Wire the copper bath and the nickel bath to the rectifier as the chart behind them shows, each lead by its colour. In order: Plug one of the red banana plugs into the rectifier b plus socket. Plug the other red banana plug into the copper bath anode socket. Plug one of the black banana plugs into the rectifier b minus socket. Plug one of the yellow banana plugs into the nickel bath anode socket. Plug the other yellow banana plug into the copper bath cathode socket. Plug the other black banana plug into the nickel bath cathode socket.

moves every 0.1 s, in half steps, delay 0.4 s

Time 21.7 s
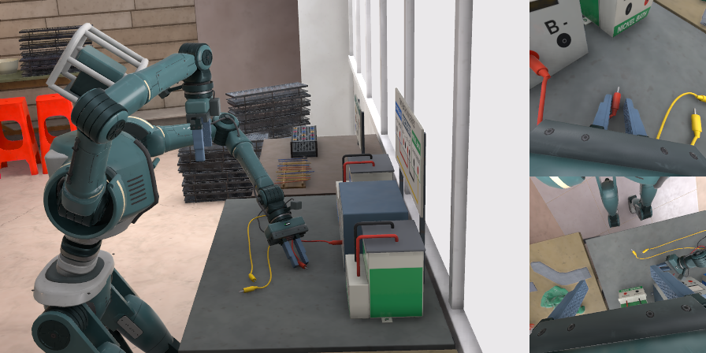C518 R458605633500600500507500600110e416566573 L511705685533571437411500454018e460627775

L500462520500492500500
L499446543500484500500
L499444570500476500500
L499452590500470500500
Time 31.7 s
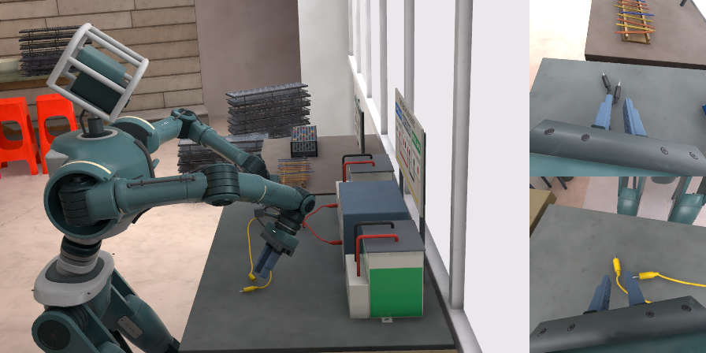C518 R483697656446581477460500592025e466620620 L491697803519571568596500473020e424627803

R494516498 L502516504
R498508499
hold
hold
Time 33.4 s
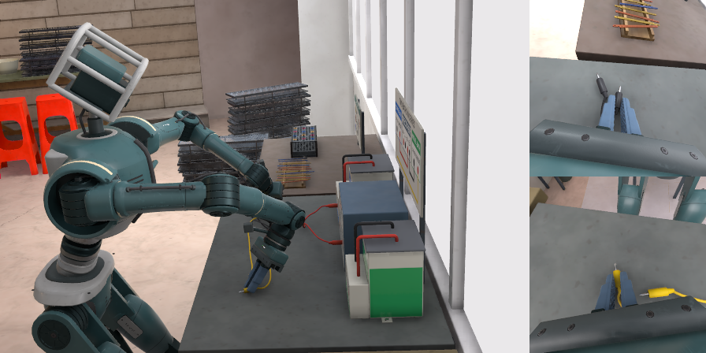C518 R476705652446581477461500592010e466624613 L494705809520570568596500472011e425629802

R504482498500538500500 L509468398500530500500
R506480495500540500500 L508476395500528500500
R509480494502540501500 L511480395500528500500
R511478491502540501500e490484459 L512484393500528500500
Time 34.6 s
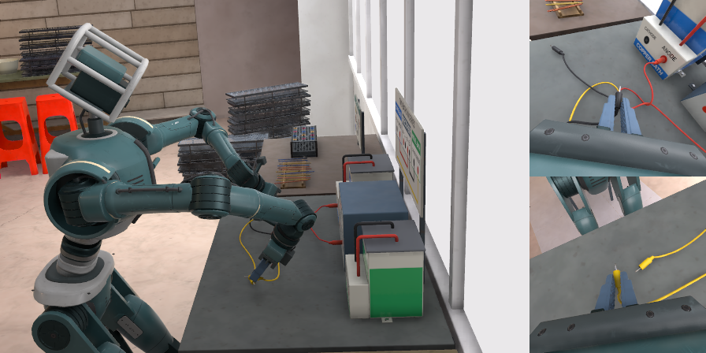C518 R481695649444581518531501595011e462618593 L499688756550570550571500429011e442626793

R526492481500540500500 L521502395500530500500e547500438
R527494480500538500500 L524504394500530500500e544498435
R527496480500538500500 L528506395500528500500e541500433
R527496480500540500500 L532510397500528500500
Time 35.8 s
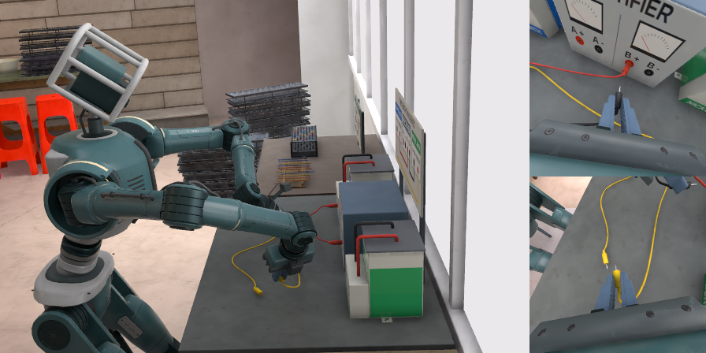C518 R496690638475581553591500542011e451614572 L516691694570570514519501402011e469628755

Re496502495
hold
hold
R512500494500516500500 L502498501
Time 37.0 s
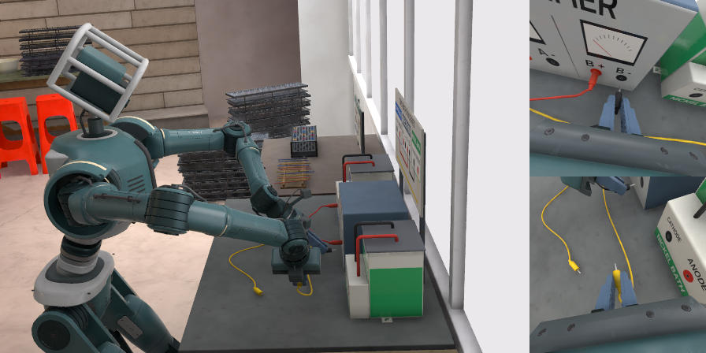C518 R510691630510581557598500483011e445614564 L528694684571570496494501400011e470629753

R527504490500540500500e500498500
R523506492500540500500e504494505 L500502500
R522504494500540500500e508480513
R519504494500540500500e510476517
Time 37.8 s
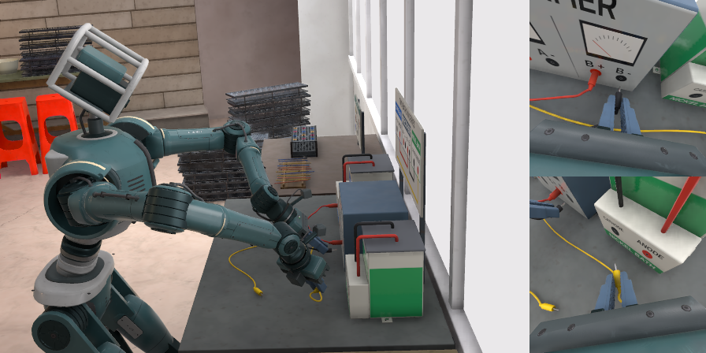C518 R521693625540581543573500432011e445612565 L528694684571570496494501400011e470628753

R511500498500542500500e503538492
R508500496500542500500e503544492
R507500493500542500500e506534499
R506500495501540498500
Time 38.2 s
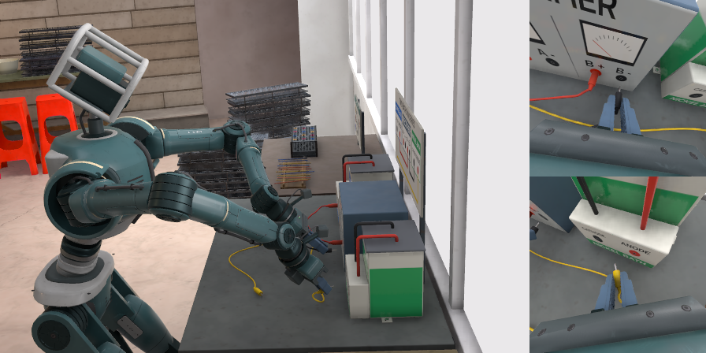C518 R524693624550581530552500415011e447608568 L528694684571570496494501400011e470628753

R504500498501540498500
R503500500500538500500
R501500498500532500500
R501500498500520500500
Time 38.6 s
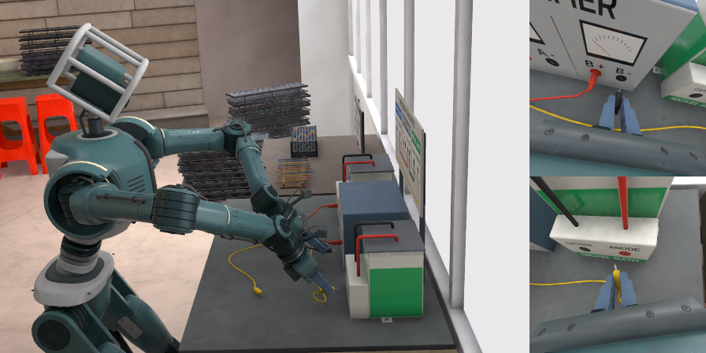C518 R526694623557581514525500403011e448615567 L528694684571570496494501400011e470628753

R501500498500510500500
hold
hold
hold
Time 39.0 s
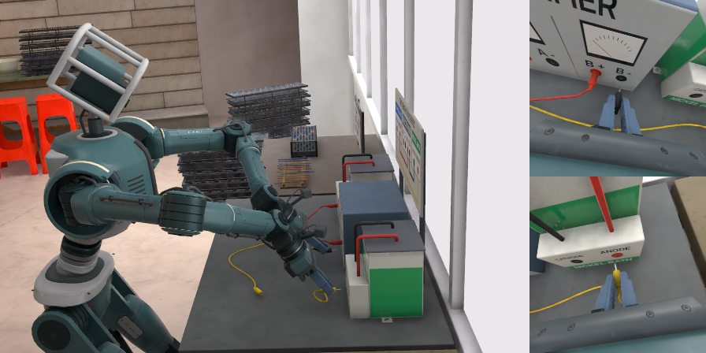C518 R527694623559581499499500400011e451617571 L528694684571570496494501400011e470628753

R508504496500502500500 L507498500
R515506493500504500500 L516498502
R516504494 L519500501498500499500
R514500498 L516500499
R511500498 L513500499
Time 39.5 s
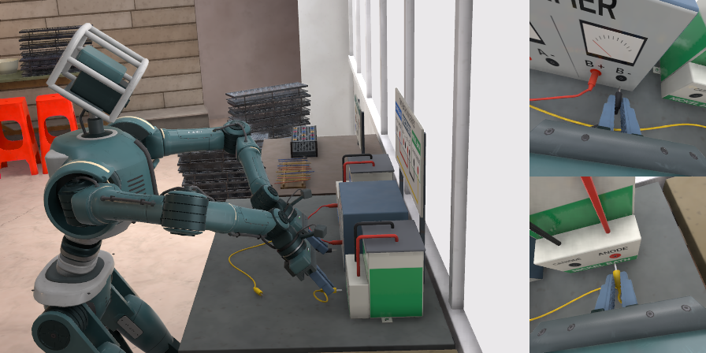C518 R527694623559581496494500400011e452618572 L528694684571570496494501400011e470628753

R512500501 L513498499
R516500499 L517498500
R522498496500502497500 L522498501501500498500
R518500496 L519496501
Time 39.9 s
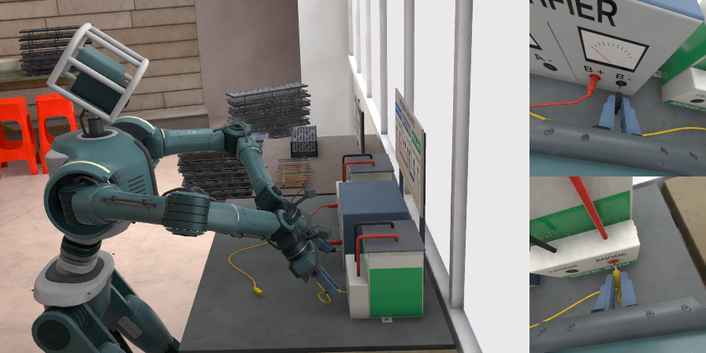C518 R530694622559581495492500400011e452618573 L532694684571570496494500400011e470629753

L510496503
hold
hold
R522496494499502494500e506496509 L523496506499498494500
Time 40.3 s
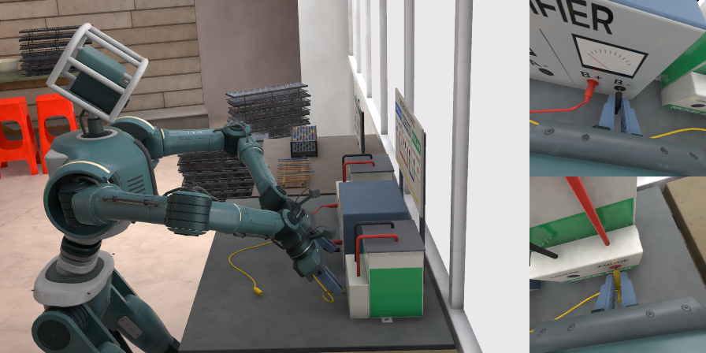C518 R532694622559581495492500400011e453619574 L534694684571571496493500400011e470629752

R535494493500502493500 L539494508499496492500
R536492491499502492500 L537492510
R536492491 L536492511501496491500
hold
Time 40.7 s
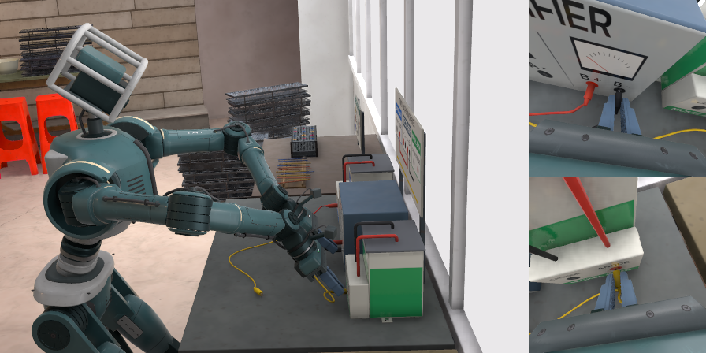C518 R533694622559581495492500400011e454619574 L535694684571570496493500400011e470629751

R533494492 L533494509
R521496495499502494500 L521496505500498493500
R508500499500500500500 L506498502500498497500
R503502500500500500500 L502498501500500500500e501494498
R500502500500500500500 L497500500e501492498
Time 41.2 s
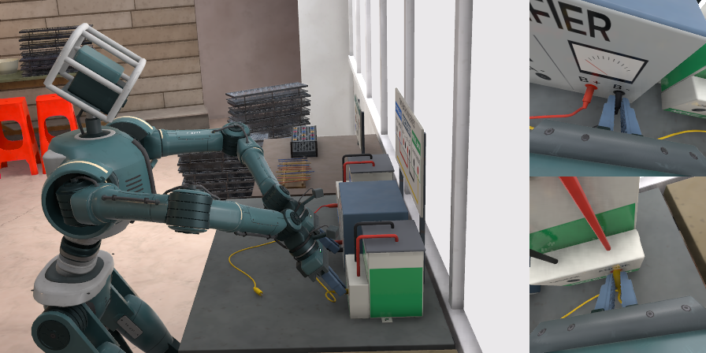C518 R534694622559581495492500400011e454619576 L536694684571570495493500400011e470630751

hold
hold
hold
R500502500500500500515 L497500500502500501515
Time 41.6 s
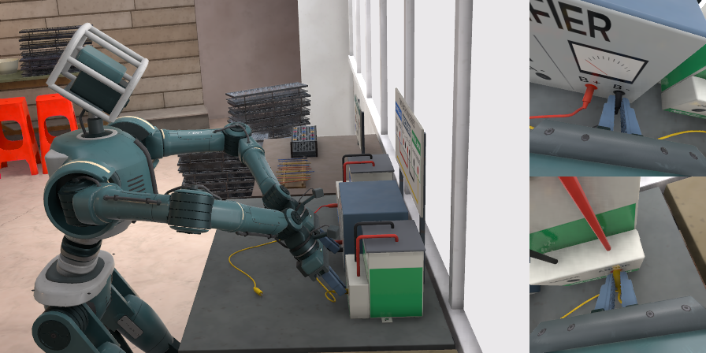C518 R534694622558581495492500400011e454618575 L536694684570571495493500400011e471629751

hold
hold
hold
R499498502 L498498499
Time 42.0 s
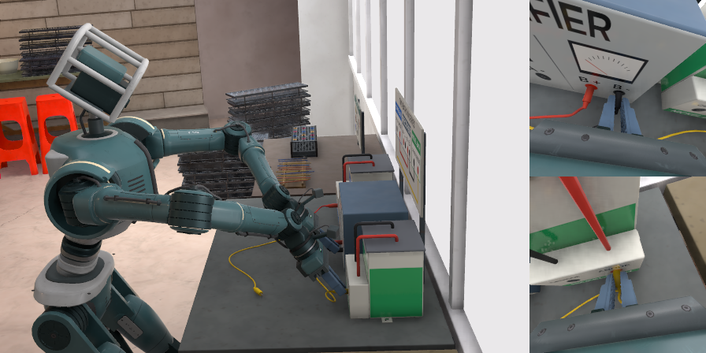C518 R534694622558581495492500400011e454618575 L536694684571570495493500400011e471628751

R487482501 L490486500
R472464497 L478474499500502500500
R453448486 L458464497500510500500
R439442471500498497500e454460450 L440462491500520500500
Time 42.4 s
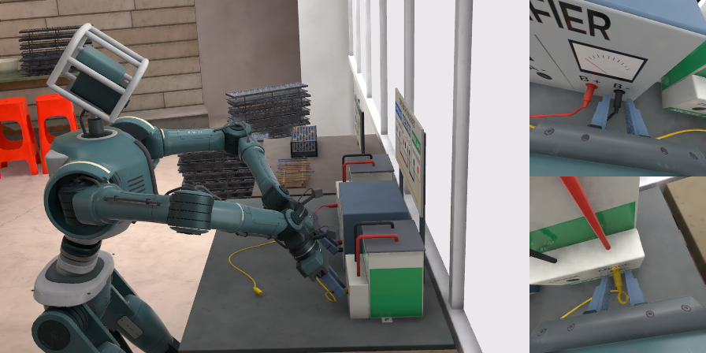C518 R534694622558581495492500400026e454619575 L536694684571571496493501400026e471628751

R431444453499498494500 L426468484500528500500
R427452438 L417478475500534500500
R428466426500500497500 L413490470500538500500e488484531
R431472418499500494500 L413498467500538500500
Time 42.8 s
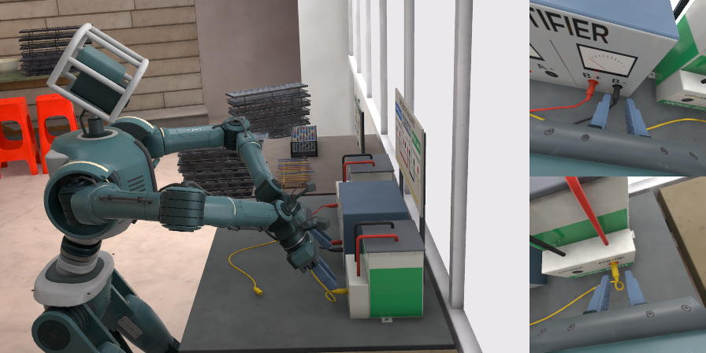C518 R527687620559581495492500400026e451615571 L529688683570571492488501401026e470626754

R433478415499500494500 L412504464500536500500
R434482413499500494500 L411512463499536502500
R437486413499500494500 L414514463499538502500
R438488411499500494500e370552458 L416518462500538500500e504504498
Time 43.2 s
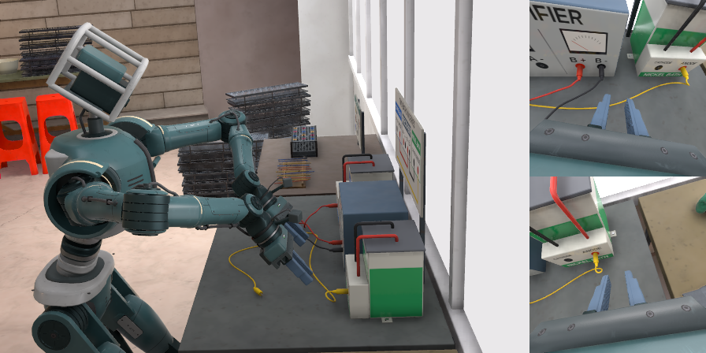C518 R512677607561579495493500400026e435610556 L512684678566570475464500407026e467622761

R439488410 L420522460500538500500e506506492
R441492411501500496500 L426524462500536500500e505510489
R448492418499498494500 L440522467500536500500e505508493
R454496427499500494500 L454524472500536500500e503504492
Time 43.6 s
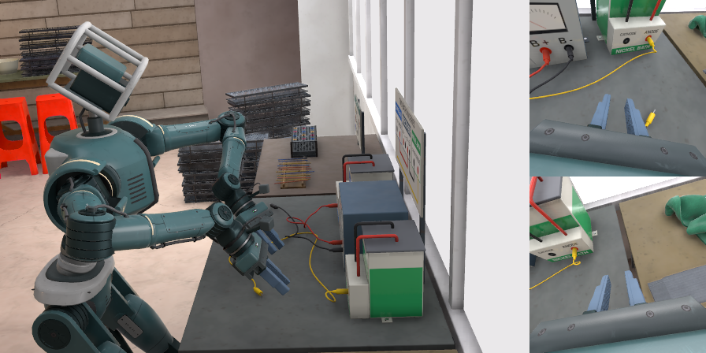C518 R500674591565576495493500400026e412615543 L496686671559570460444500417026e466624764

R463496442499500494500 L472520477499536502500e500498500
R471496455499500494500 L486516485499530502500e498500503
R480498469 L497508493500520500500e496506509
R488498479500500497500 L501506496e498512503
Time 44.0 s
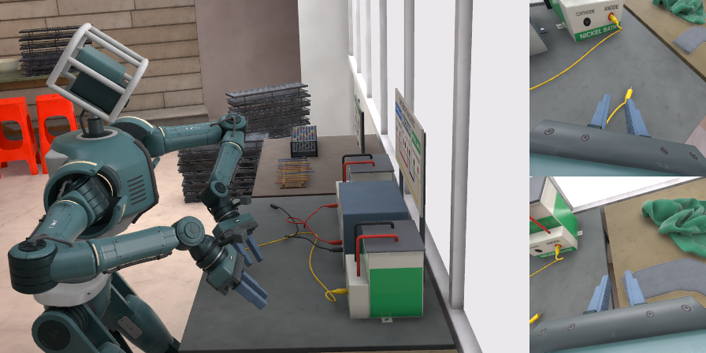C518 R486672571568573496494500400026e385627539 L480691662545570445422500437026e467625762

R495500489 L501502498e499508502
Le500502500
hold
R500500500
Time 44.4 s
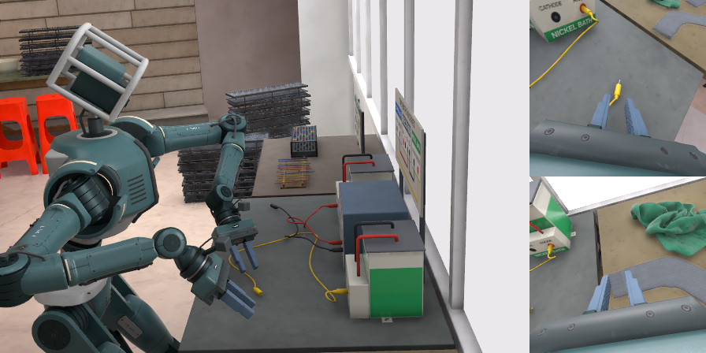C518 R481671563570571496494500400026e372633541 L477694660534570437412500453026e467626763

L501502498
L507508487
L511516474
L516526464502502501500
L517534463
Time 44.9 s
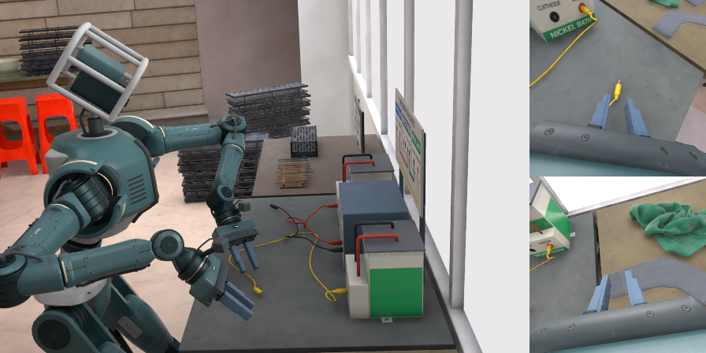C518 R480671562570571496494500400026e370634542 L477694659533570437412500453026e466626763

L515534472
L510532483
L506524492
L500516497
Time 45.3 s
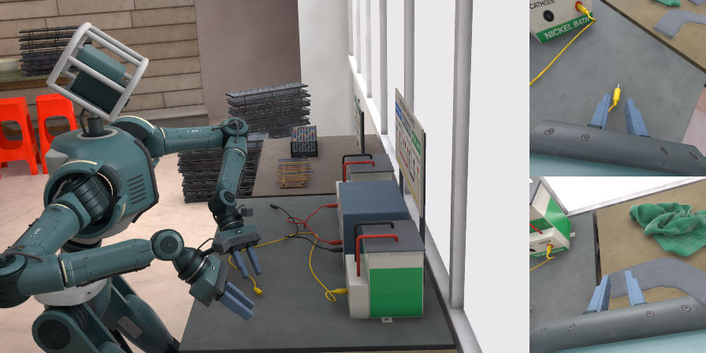C518 R480671562570571496494500400026e370634542 L479697655533571437412500453026e468629758

L498506499
hold
hold
L500500500500500500474
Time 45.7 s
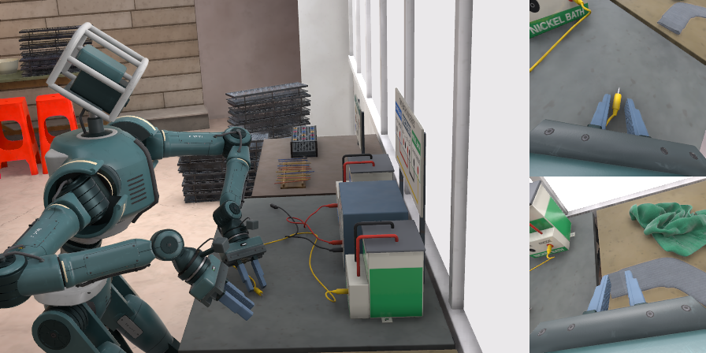C518 R480671562570571496494500400026e370634542 L482704651533571437411500454026e469634753

hold
hold
hold
hold
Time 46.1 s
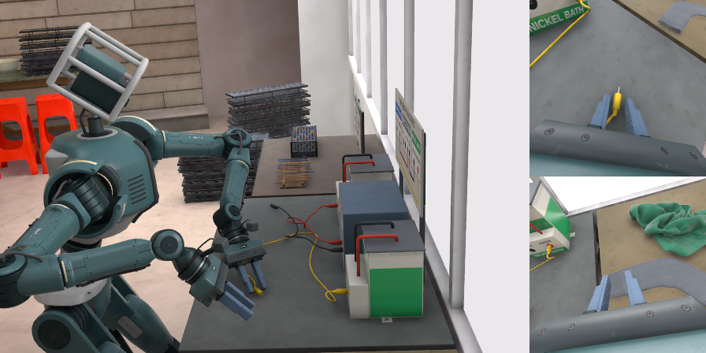C518 R480671562570571496494500400026e370634542 L481704650533571437411500454026e469635753

hold
L501490506
L504474515500498500500e500472514
L508460537500492500500e493462537
L515454565500486500500e482460556
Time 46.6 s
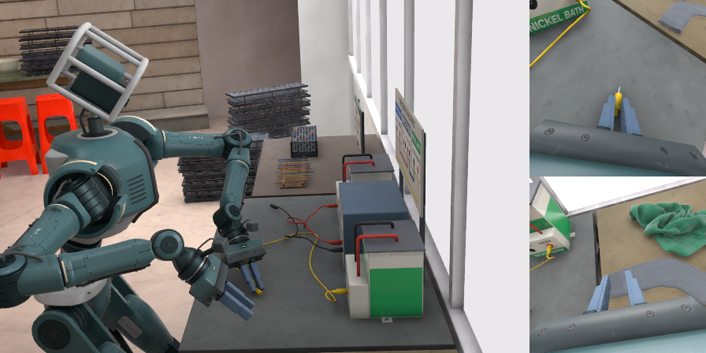C518 R480671562570571496494500400026e370634542 L481704650533571437411500454011e469635753

Re503496500 L520458588500482500500e466466579
L522466600500480500500e459468589
L523474605502480501500
L525480606502480501500
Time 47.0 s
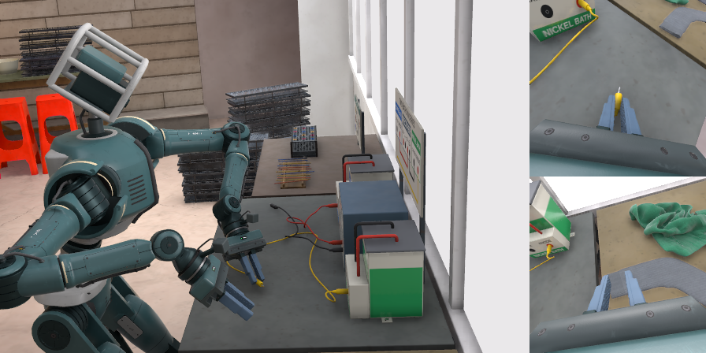C518 R480671562570571496494500400026e370634542 L482699656535571439413500450011e469631756

L526484607500480500500
L526486607500480500500
L528488609500480500500
L530490610500480500500
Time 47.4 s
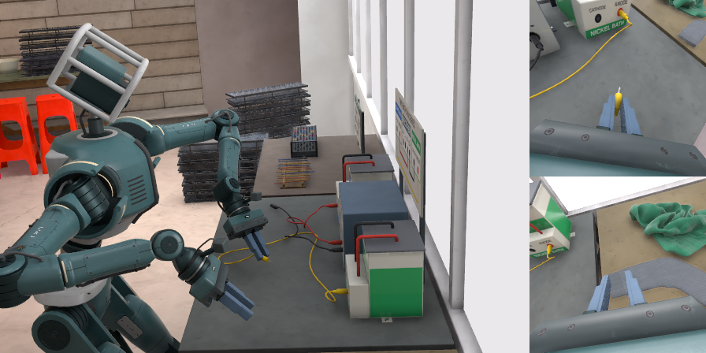C518 R480671562570571496494500400026e370634542 L487692677543571444421500439011e460624774

L528494609500480500500
L531494608500478500500
L531496608502478501500
L534496608502480501500
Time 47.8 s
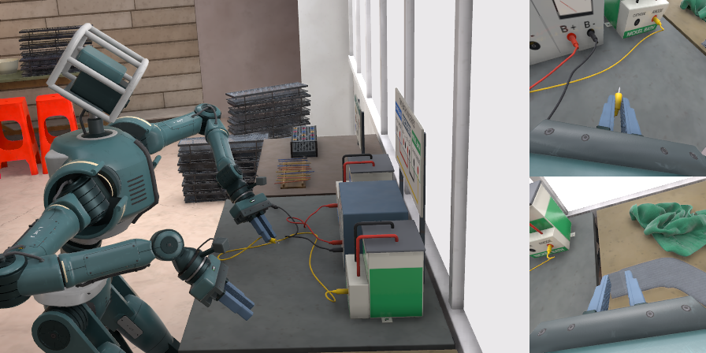C518 R480671562571571496494500400026e370634542 L492689699550571451431499428011e445622791

L532498607501480498500
L534500608501480498500
L535502606500480500500
L538502606500480500500
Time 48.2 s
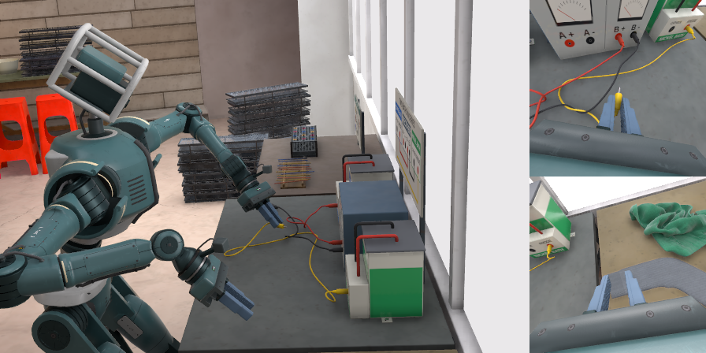C518 R480671562570571496494500400026e370634542 L498688722557571459442499418011e429622801

L539504607500478500500
L540506605500478500500
L544506603500480500500
L547508603500480500500
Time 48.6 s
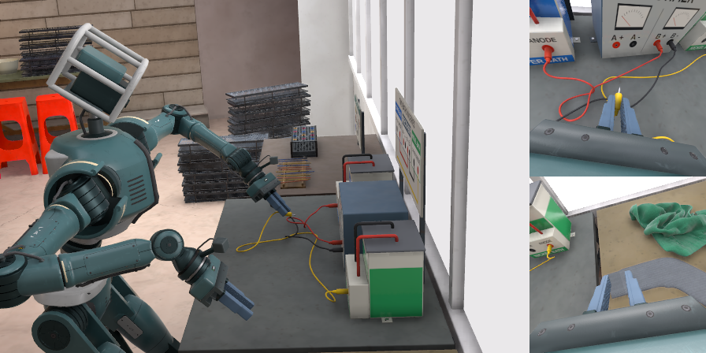C518 R480671562570571496494500400026e370634542 L505688744562571468454500411011e417624806

L552510599500480500500
L557514595502480501500
L561516583503480500500e545492485
L562516564501478498500e553492481
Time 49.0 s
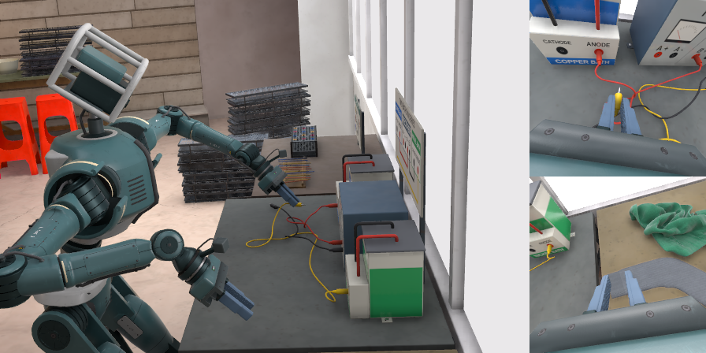C518 R480671562570571496494500400026e370634542 L514689766567571477468499405011e413625807

L557514541500480500500e555494478
L546510521500482500500e546496481
L531504508501486498500
L516502502501492498500
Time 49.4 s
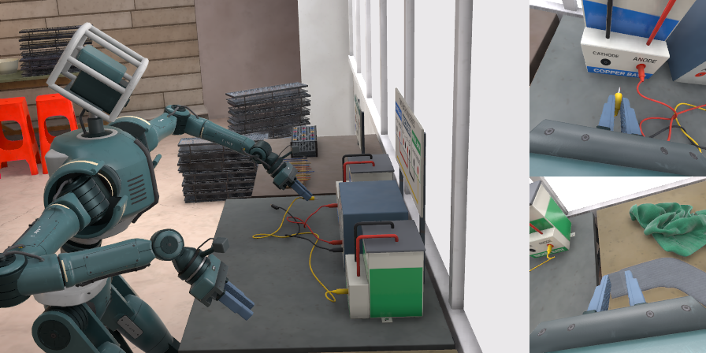C518 R480671562570571496494500400026e370634542 L526692784569571487482500402011e419624805

L507500500500496500500
hold
L501500498
hold
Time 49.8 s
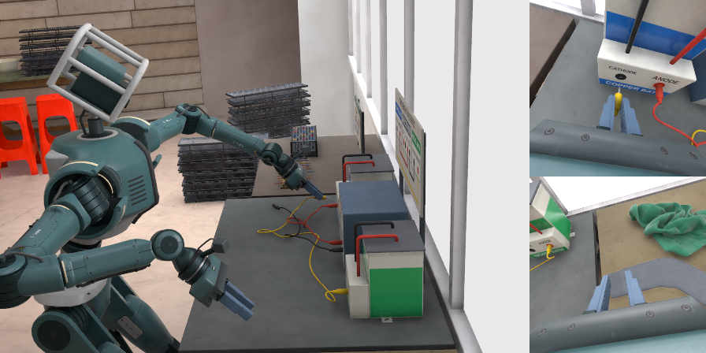C518 R480671562570571496494500400026e370634542 L534694788570571495493500400011e428623802

hold
hold
hold
L509498501500502500500
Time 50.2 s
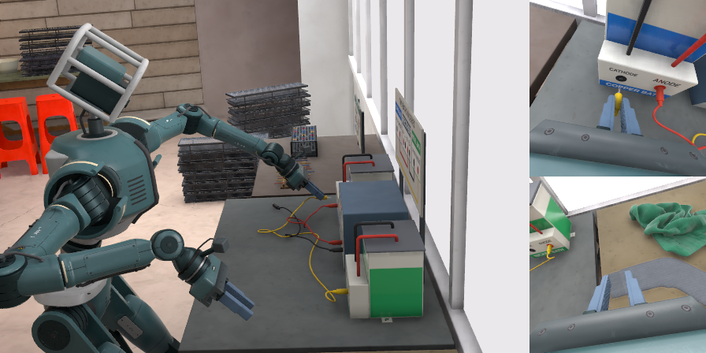C518 R480671562570571496494500400026e370634542 L535694788570571496494500400011e429623801

L516496502
L518496498
L517498497
L513500499
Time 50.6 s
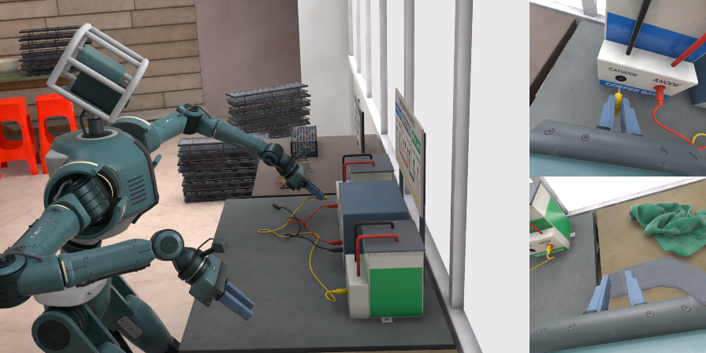C518 R480671562570571496494500400026e370634542 L535694788570571496494500400011e429623801

L513500499500502497500
L517498497
L521496495500500497500
L517496493
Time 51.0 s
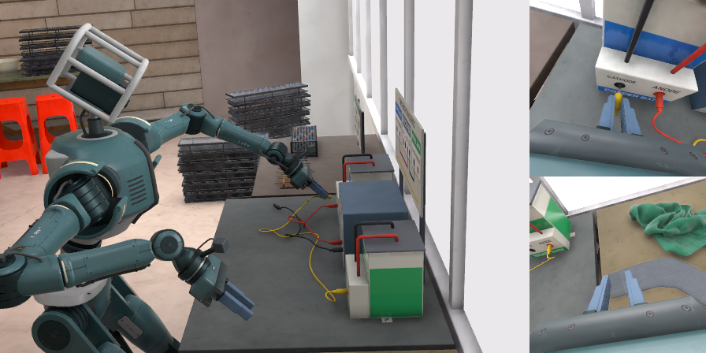C518 R480671562570571496494500400026e370634542 L538693788570571495493500400011e432623800

hold
hold
hold
L521492491499502494500
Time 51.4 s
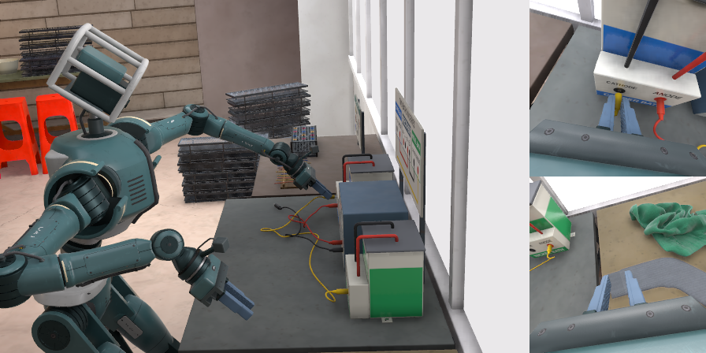C518 R480671562570571496494500400026e370634542 L541694788571571495493500400011e434623798

L535488488499504492500
L535486486499504492500
L535486486498502489500
L535486486
L531486488
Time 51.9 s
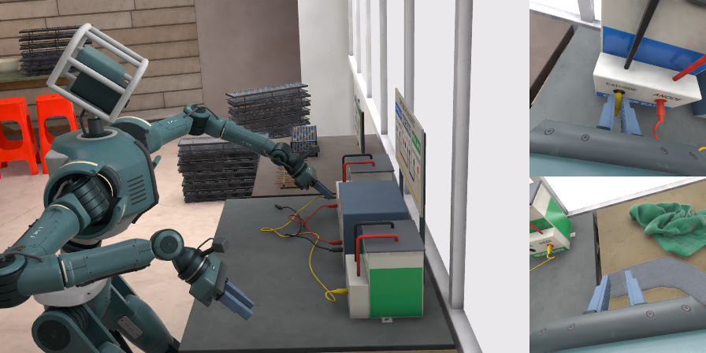C518 R480671562571571496494500400026e370634542 L542694788571570496494500400011e436624797

L520492492499502492500
L507496497500500497500
L500498500500500500500
L497500500
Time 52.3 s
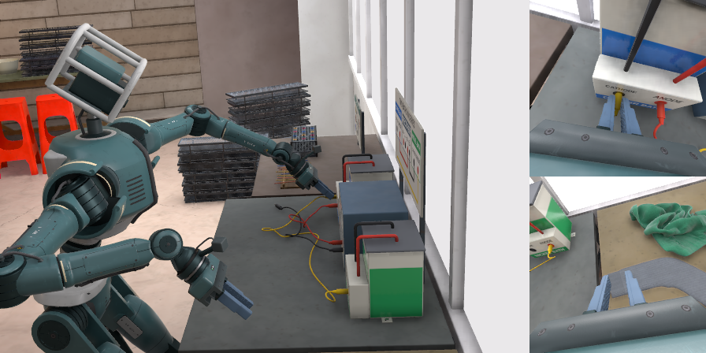C518 R480671562571571496494500400026e370634542 L543694788570571496493500400011e437624797

hold
L498500499
hold
hold
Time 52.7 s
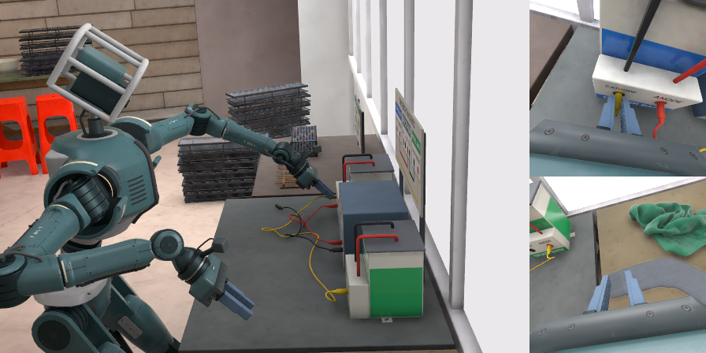C518 R480671562570571496494500400026e370634542 L543694788570571496493500400011e436624797

L497500500500500500515
hold
hold
hold
hold
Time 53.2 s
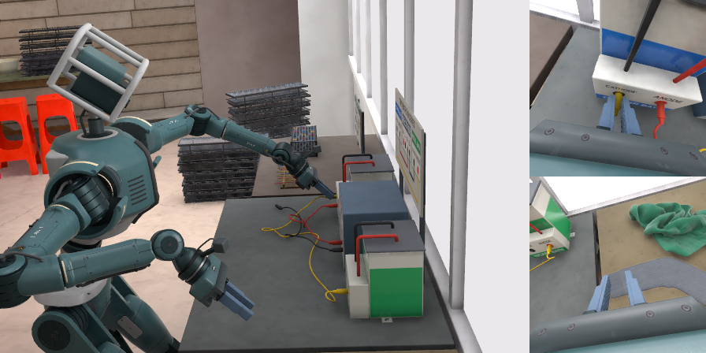C518 R480671562570571496494500400026e370634542 L543694788571571495493500400011e436624797

hold
L497498500
L494494501
L490490500499494502500
L487488501499484502500
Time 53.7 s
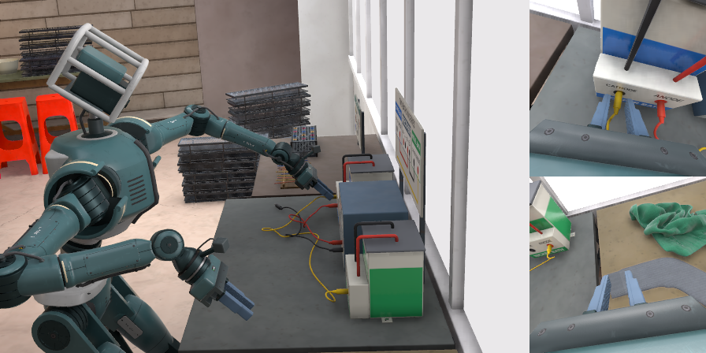C518 R480671562570571496494500400026e370634542 L542694788571571495493500400026e435624798

L484486501502474501500
L483484503500464500500
L478486504500460500500
L472486505501460498500
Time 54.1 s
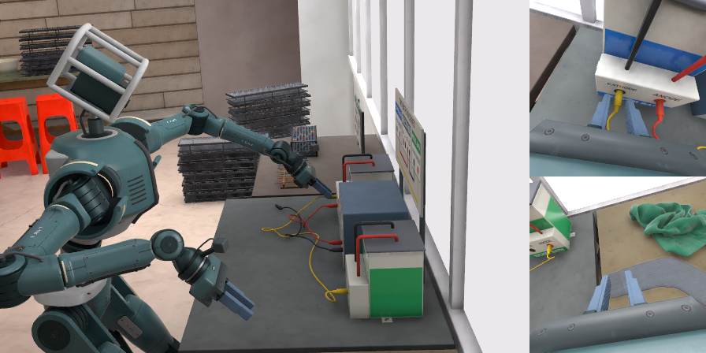C518 R480671562570571496494500400026e370634542 L541692789570571497496500400026e434623798

L468490504501460498500
L465492504498460499500
L462496505498460499500
L460498504500460500500
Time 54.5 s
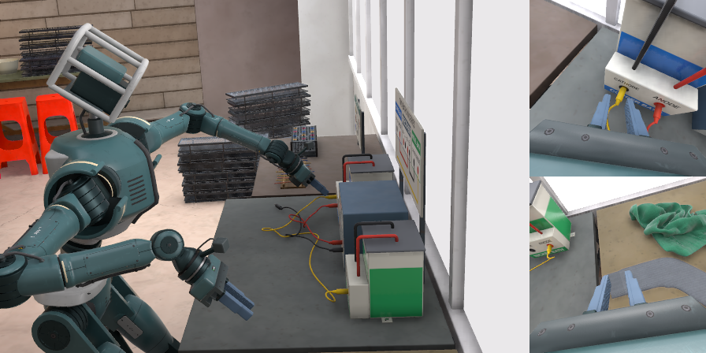C518 R480671562570571496494500400026e370634542 L536689789568571515521500402026e432622799

L459502503500460500500
L460504501499460502500
L459504503499460502500
L459506503500460500500
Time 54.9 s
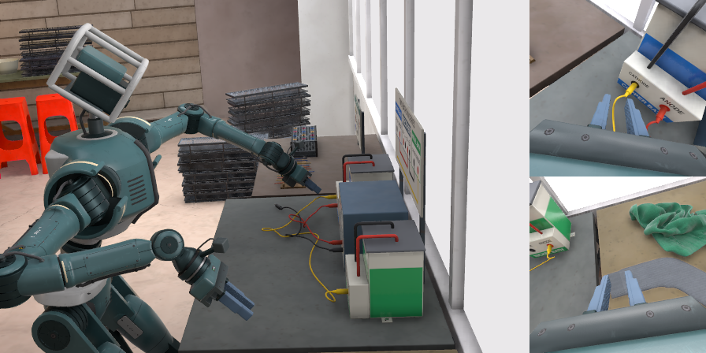C518 R480671562570571496494500400026e370634542 L529688790562571534547500412026e431623800

L459508503500460500500
L460508504500460500500
L462508505500460500500
L463510503502460501500
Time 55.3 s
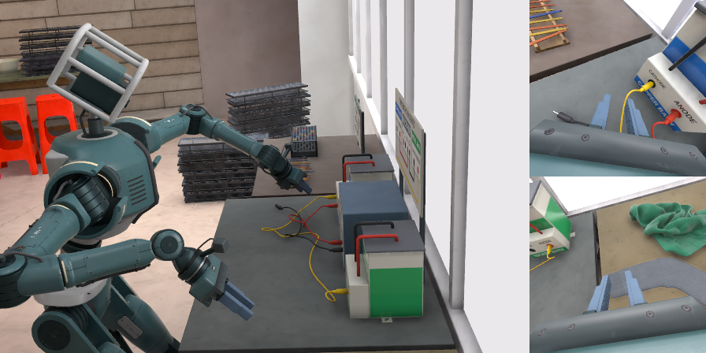C518 R480671562570571496494500400026e370634542 L520688790550571550571500429026e432623799

L468510504500460503500e529500484
L473508503499460502500e527498483
L475508504500460500500e527500483
L476510503500460500500e526502481
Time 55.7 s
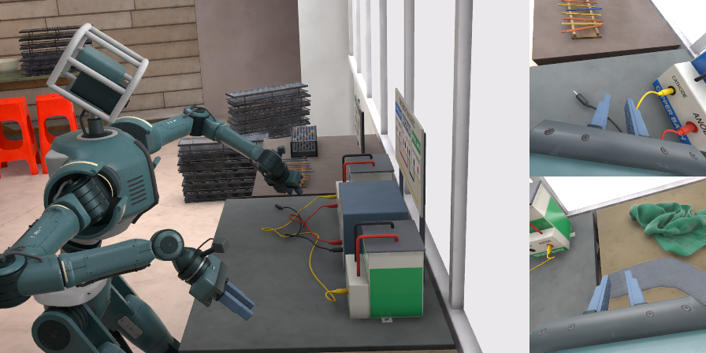C518 R480671562570571496494500400026e370634542 L512690791534571562588500452026e436624797

L482508502500460500500e527500480
L486506502500460500500e528502478
L487506501500462500500
L489506502500462500500
